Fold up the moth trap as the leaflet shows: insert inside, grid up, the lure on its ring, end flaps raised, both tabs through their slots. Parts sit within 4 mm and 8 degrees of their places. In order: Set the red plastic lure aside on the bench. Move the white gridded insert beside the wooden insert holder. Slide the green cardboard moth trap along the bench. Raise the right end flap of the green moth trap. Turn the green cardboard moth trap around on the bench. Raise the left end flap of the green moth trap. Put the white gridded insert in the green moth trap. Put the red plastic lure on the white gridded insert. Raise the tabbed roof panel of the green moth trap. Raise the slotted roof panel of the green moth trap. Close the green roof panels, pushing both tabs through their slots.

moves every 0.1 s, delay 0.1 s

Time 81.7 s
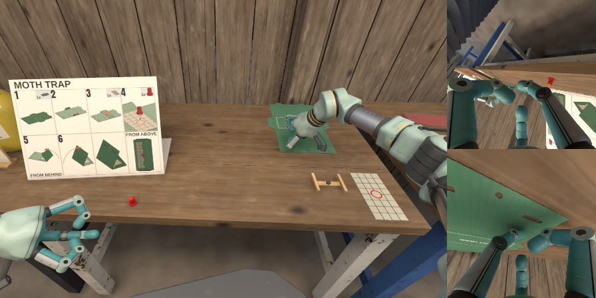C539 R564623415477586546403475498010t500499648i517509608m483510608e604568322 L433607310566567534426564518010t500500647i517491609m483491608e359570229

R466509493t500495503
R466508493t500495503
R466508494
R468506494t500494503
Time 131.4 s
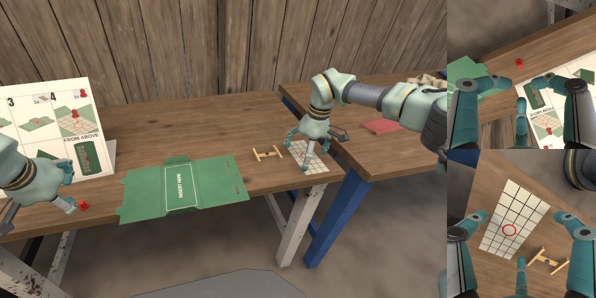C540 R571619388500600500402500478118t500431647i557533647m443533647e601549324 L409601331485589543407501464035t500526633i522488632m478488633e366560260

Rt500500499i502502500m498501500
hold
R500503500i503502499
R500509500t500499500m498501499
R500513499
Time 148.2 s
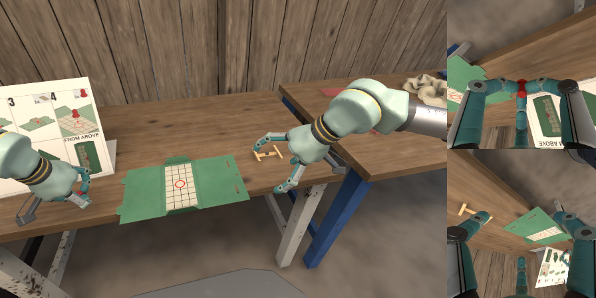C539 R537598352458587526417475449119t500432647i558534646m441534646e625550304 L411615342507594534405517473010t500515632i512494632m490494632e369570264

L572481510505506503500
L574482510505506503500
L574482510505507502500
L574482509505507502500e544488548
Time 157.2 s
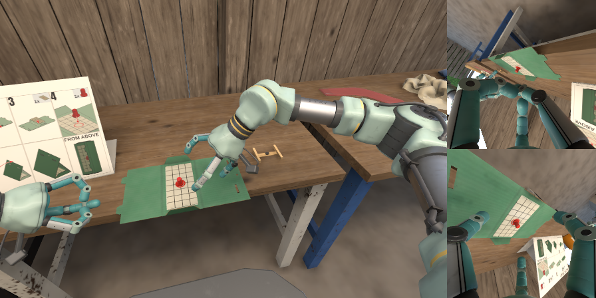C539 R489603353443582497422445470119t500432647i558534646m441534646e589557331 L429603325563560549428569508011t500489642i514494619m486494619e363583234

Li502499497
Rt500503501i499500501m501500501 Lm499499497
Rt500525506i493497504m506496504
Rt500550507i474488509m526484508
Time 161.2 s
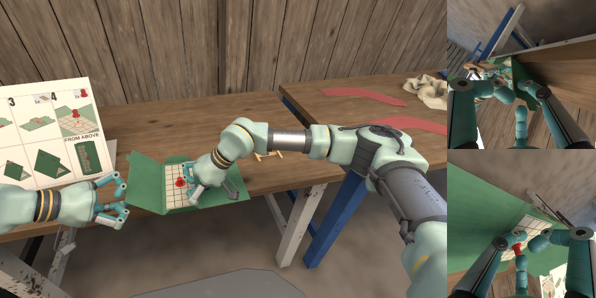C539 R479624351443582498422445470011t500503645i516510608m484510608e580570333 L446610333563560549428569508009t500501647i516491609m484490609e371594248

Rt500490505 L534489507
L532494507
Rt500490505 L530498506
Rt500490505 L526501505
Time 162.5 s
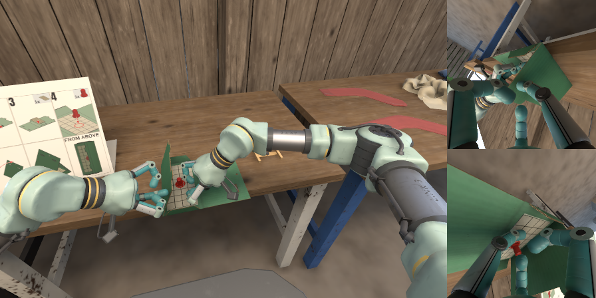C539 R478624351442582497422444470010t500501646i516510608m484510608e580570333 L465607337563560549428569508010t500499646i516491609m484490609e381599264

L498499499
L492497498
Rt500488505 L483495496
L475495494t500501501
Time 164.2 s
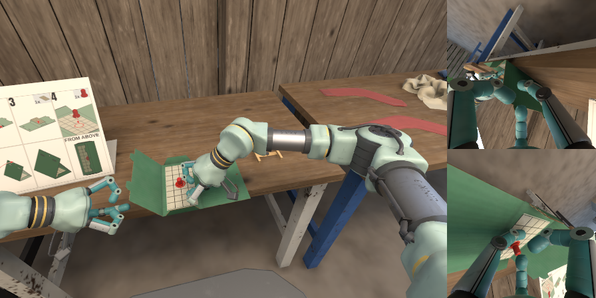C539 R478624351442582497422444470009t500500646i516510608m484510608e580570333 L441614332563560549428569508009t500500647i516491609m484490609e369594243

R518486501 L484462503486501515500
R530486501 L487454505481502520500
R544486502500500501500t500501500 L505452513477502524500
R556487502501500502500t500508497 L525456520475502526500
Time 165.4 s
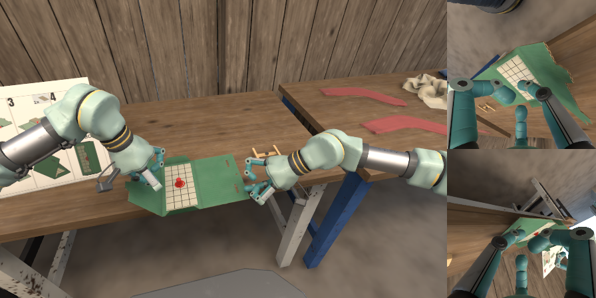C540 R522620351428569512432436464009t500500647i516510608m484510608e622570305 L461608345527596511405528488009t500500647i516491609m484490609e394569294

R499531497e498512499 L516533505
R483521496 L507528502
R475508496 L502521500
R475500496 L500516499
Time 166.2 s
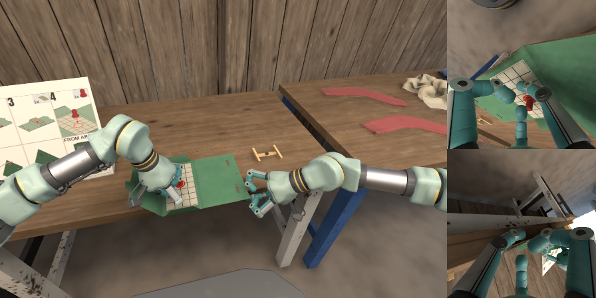C539 R520629350425564516435434463009t500500647i516510608m484510608e622575304 L468624348527596512405528488011t500498646i516491609m484490609e400579295

R492465497 Lt500503502
R488462496 Lt500504502
R483460495 Lt500505503
R478460494
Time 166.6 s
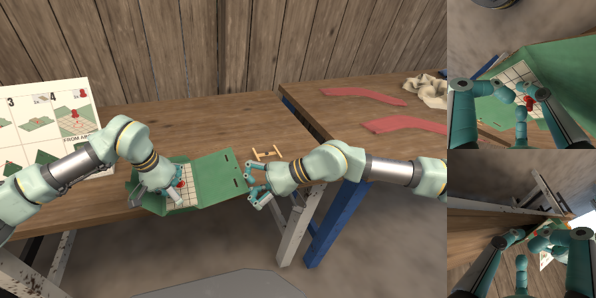C539 R518619349425564516435434463010t500499647i516510608m484510608e622571305 L468624348527596512405528488011t500497645i516491609m484490609e400579295

R472462492 Lt500506503
R468465492t500502499e480490522 Lt500507503
R464470490e477491524
R462475490e472492526 Lt500507504
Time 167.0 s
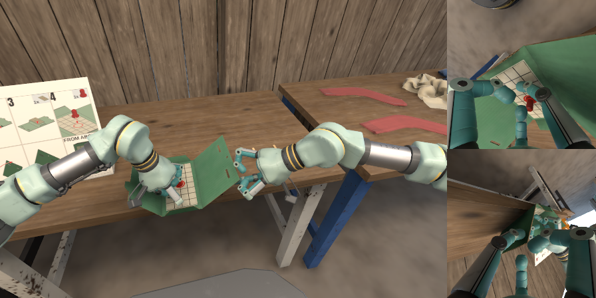C539 R510607347425564516435434463010t500499647i516510608m484510608e618567310 L468624348527596512405528488011t500498645i516491609m484490609e400579295

R460481489e470495526 Lt500507504
R460486490t500501499
R463491490 Lt500508504
R466495491 Lt500508505
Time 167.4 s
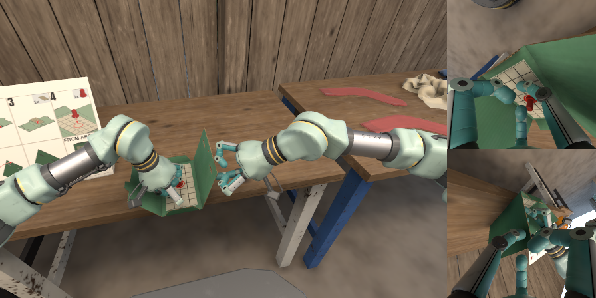C539 R497600345425564516435434463010t500501646i516510608m484510608e609565318 L468624348527596512405528488010t500499645i516491609m484490609e400579295

R471498492
R475500493
R483500495 Lt500509505
L499502499
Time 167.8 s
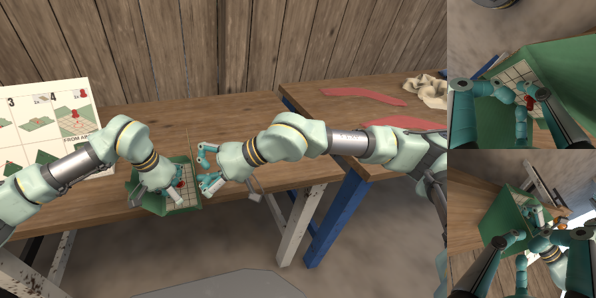C539 R488599342425564516435434463010t500501646i516510608m484510608e601566324 L468624348527596512405528488010t500498646i516491609m484490609e400579295

Rt500500501 Lt500510505
hold
hold
Lt500511505
Rt500499500
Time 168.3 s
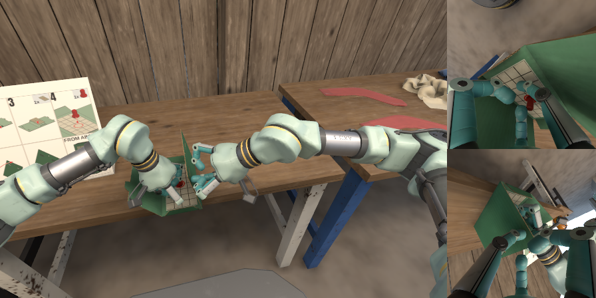C539 R485599342425564516435434463010t500500647i516510608m484510608e599567325 L468623348527596512405528488010t500499646i516491609m484490609e400579295

hold
Lt500511505
hold
Lt500512505
hold
R506499501
R514498503
R525498505
R534500507e528494482
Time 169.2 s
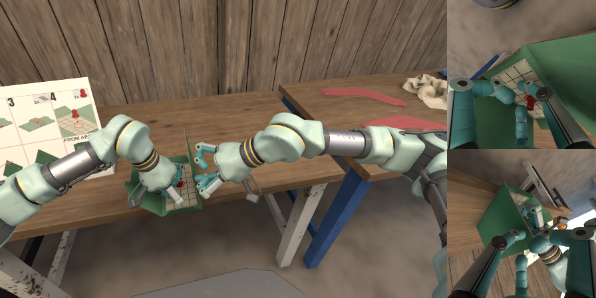C539 R488599342425564516435434463009t500500647i516510608m484510608e600567324 L468624348527596512405529488009t500500646i516491609m484490609e400579295

R540504508e534495477
R543510510e535498474 Lt500512506
R542516509e531502474
R539521509
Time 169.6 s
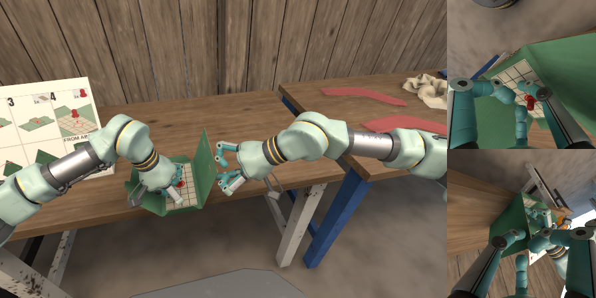C539 R501601345425564516435434463010t500500647i516510608m484510608e611565317 L468623348527596512405529488009t500500646i516491609m484490609e400579295

R532522507
R526522506
R516515503
R508509501
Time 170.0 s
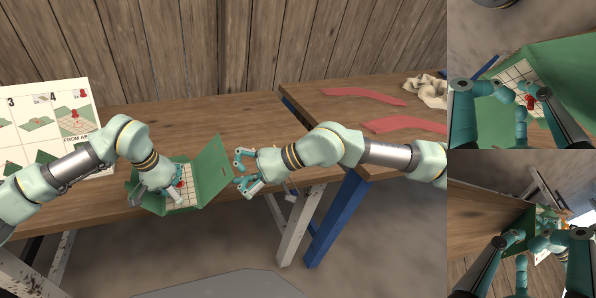C539 R511607348425564516435434463010t500500647i516510608m484510608e619567309 L468623348527596512405529488009t500500646i516491609m484490609e400579296

hold
R500500499
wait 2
Lt500512506
hold
R497499499
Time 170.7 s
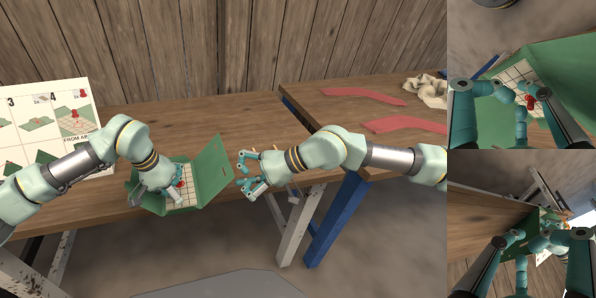C539 R513610348425564516435434463010t500500647i516510608m484510608e620568308 L468623348527596512405529488009t500500646i516491609m484490609e400579296

hold
hold
hold
hold
L498494498
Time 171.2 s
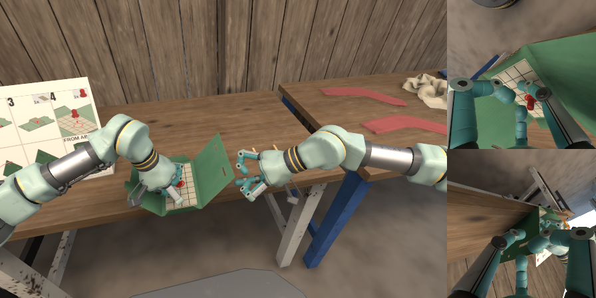C539 R513610348425564516435434463010t500500647i516510608m484510608e620568308 L468623348527596512405529488009t500500647i516491609m484490609e400579296

L496485498
L489475495
L481466492t500507503
L472457488t500493497
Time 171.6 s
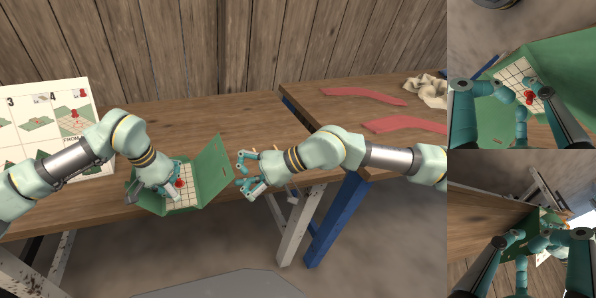C540 R513610348425564516435434463010t500500647i516510608m484510608e620568308 L467619347527596511405528488016t500511652i516491609m484490609e399577295

L466451486t500489495
L461448484
L459449483501500499500t500495497
L455460479505500494500
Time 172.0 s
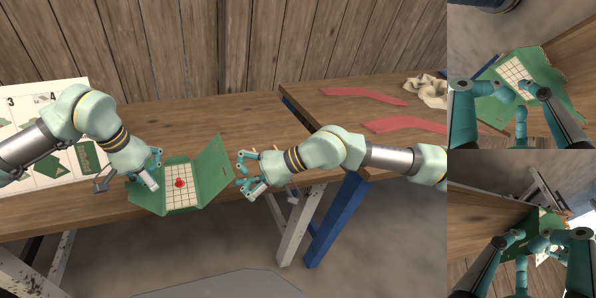C540 R513610348425564516435434463010t500500647i516510608m484510608e620568308 L456603343527596512405528488010t500501648i516491609m484490609e391568292

R499499500 L451475475511500487500t500499499
R496500504501500504500 L449496472518499480500
R493501508502500507500 L452514473523498475500
R491502512503500511500 L467528484526498472500e464557409
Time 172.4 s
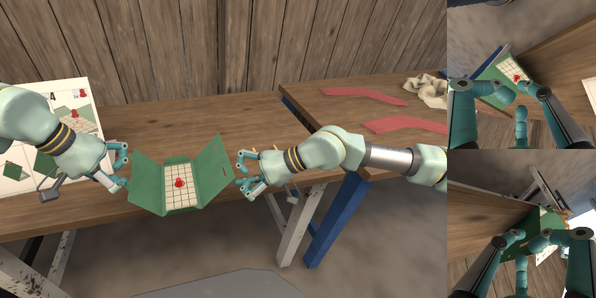C540 R512610349424564516436433463010t500500647i516510608m484510608e620568308 L443596337538590521409540491009t500500647i516491609m484490609e376568276

R491502515503500512500 L484536497526498471500
R491502515503500513500 L501538511524498474500
R491502515502500512500 L512535519521498477500
R491498511502501509500 L517522518515498484500
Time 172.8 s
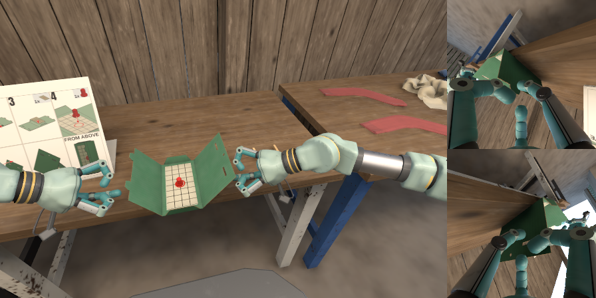C539 R509611354416552518446426460010t500500647i516510608m484510608e619573308 L437607337564562546428569507009t500500646i516491609m484490609e368587250

R490495505 L518507512509498491500
R490491500 L516496507504499497500
R491491497500500500500 L513491503501499500500
R490490496500500497500 L513490502499500502500
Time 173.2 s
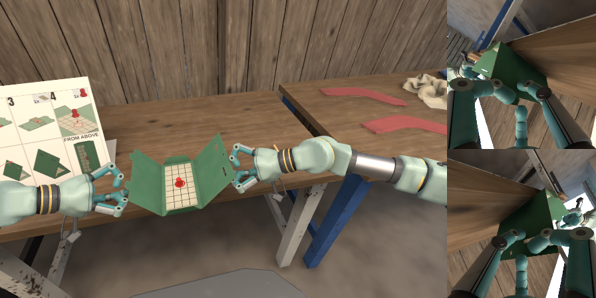C539 R506609356413546519450423460010t500500647i516510608m484510608e617576309 L442610341569549553436575513009t500500646i516491609m484490609e372597247

R488489496499500495500 L514490502497500504500
R486488496499500493500 L516490503496500505500
R485488496498500492500 L518490504496500506500
R484488496498500491500e482484519 L519491504496500506500
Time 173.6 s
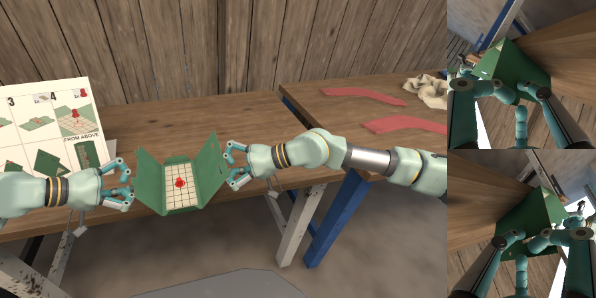C539 R502606355416551518446426460010t500500647i516510608m484510608e615573312 L447607342567554552433573511009t500500646i516491609m484490609e373596252

R482488495498500491500e480483520 L521491504496500506500
R481489495498500491500 L522493504
R479490494498500491500 L522495504
R479492494499500493500 L522498504499500501500
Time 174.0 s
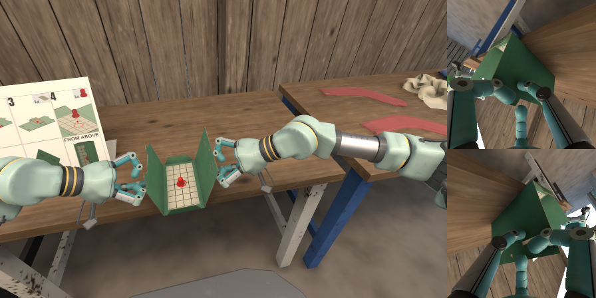C539 R497604354421559517440430462010t500500647i516510608m484510608e609568318 L452605344564559549429570508009t500500647i516491609m484490609e376593261

R479494494500500495500 L522500504
R480496494 L521502503
R481497494500500499500t500501500 L520503503
R483499495 L518504503
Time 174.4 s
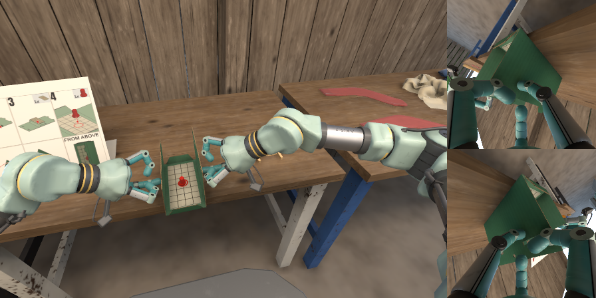C540 R490602352425564516435434462010t500499647i516510608m484510608e602565323 L460606345563560549428569508009t500500646i516491609m484490609e380594266

R484500495 L517504503
R487500496t500501499 L514504502
R489501496 L511504502t500500501
R493500497t500501499
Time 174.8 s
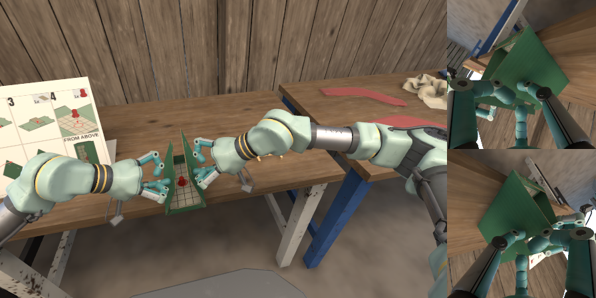C540 R485602351425564516435434462010t500500647i516510608m484510608e598566325 L465607346563560549428569508009t500500646i516491609m484490609e383596269

hold
L501500499
hold
Rt500501499
Lt500502500
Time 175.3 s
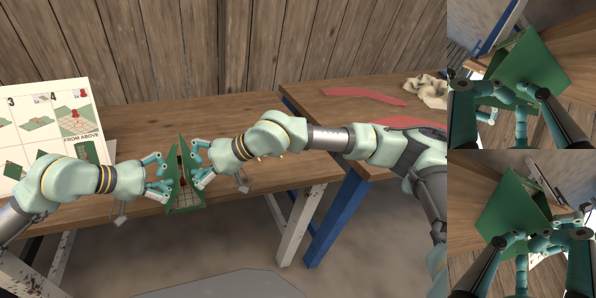C540 R483603351425564516435434463010t500500646i516510608m484510608e596567326 L466608347563560549428569508009t500499646i516491609m484490609e384597270

hold
Rt500501500
R501499499
Lt500501501
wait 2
L502500500
L503500500
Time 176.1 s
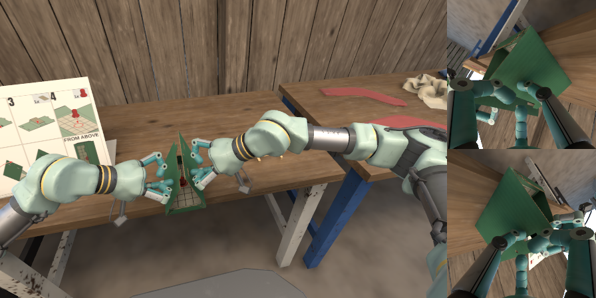C539 R484603351425564516435434463010t500501646i516510608m484510608e596567326 L466608347563560549428569508009t500500647i516491609m484490609e384597270

R501499499t500499501 L504501500
L504501500
R501498499
hold
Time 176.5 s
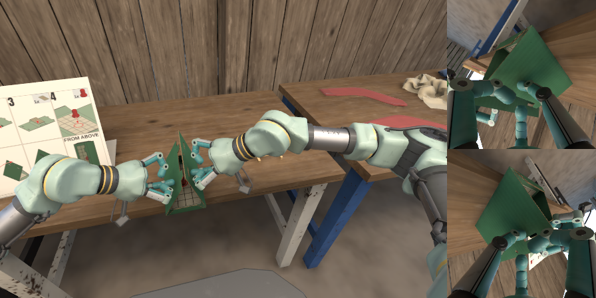C539 R484603351425564516435434463010t500501647i516510608m484510608e597567326 L467609347563560549428569508009t500500647i516491609m484490609e385597270

hold
hold
R498500499
R496500498 L501500499
R495501498t500500499
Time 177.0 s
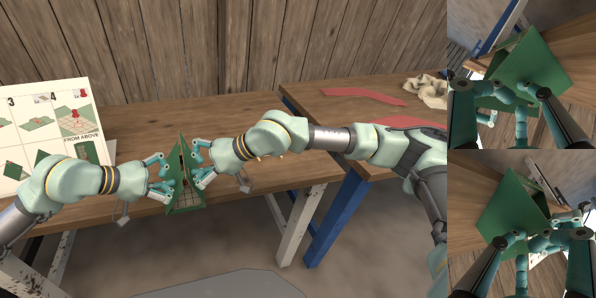C539 R484603351425564516435434463009t500500647i516510608m484510608e597567326 L468609347563560549428569508009t500500647i516491609m484490609e385598271

R495501498
hold
R497500498
R497500498 L500498499
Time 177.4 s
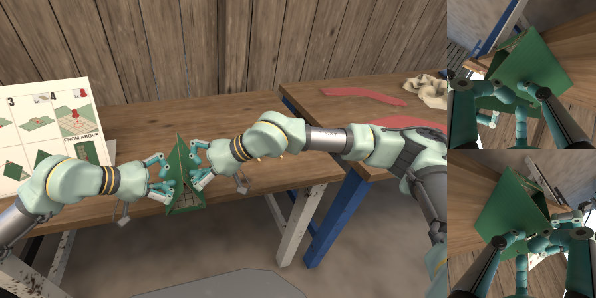C540 R482603350425564516435434463009t500500646i516510608m484510608e595567327 L468609347563560549428569508009t500500647i516491609m484490609e385598271

R496500498
R496500498e494497503 L499498499
R495501498e495498503 L499498499
R495501498e494499503 L498497499
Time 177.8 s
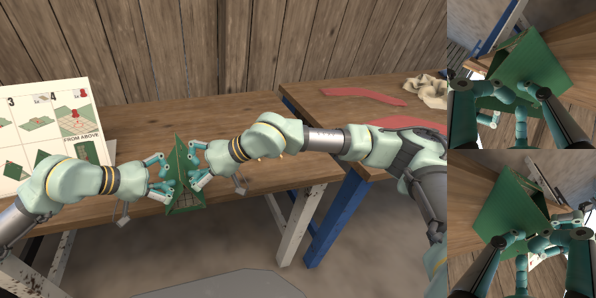C540 R481604350425564516435434463009t500500646i516510608m484510608e594567327 L468609347563560549428569508009t500500647i516491609m484490609e385598271

R495501497t500500501
R496501498
R497501498
L500498499
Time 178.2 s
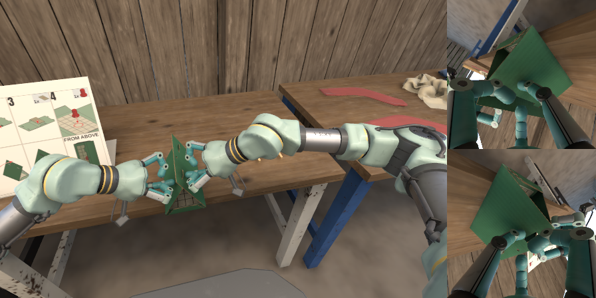C540 R480604350425564516435434463010t500500647i516510608m484510608e593567328 L467608347563560549428569508009t500500647i516491609m484490609e385597270

hold
hold
R505497499 L494495495t500499500
R512494498500501499500 L487490489499499501500
R522489493500502497500 L478483476498498504500
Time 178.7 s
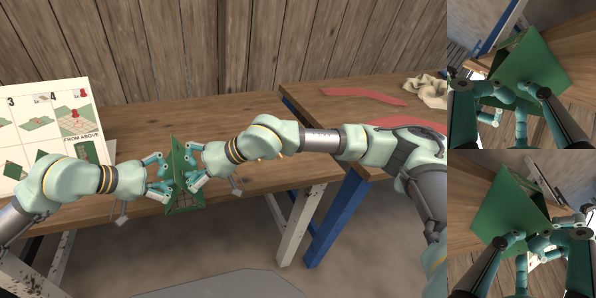C539 R480604350425564516435434463010t500501647i516510608m484510608e593567328 L467608347563560549428569508010t500501647i516491609m484490609e384597270

R531485486500503495500 L473476462496496508500
R540482479500503493500 L470471451495495510500
R546480474500504492500 L468470446494495511500
R549479472500504491500 L467469444493495512500
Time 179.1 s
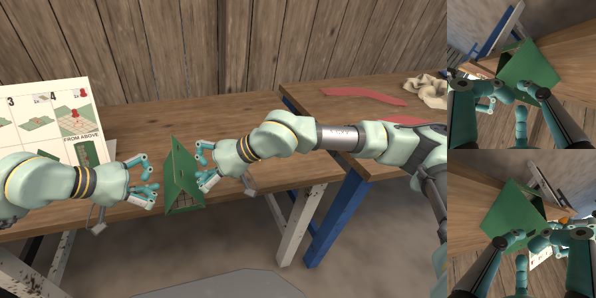C540 R489601347428567518431437464009t500500647i516510608m484510608e600563324 L459602337557566549423564503009t500500647i516491609m484490609e377590265

R550479471500504491500e534473477 L468470446493495511500
R549480472500504491500 L472474453494495510500e479461479
R547481473499504491500 L479480463495496508500
R539484477499504493500 L487488477
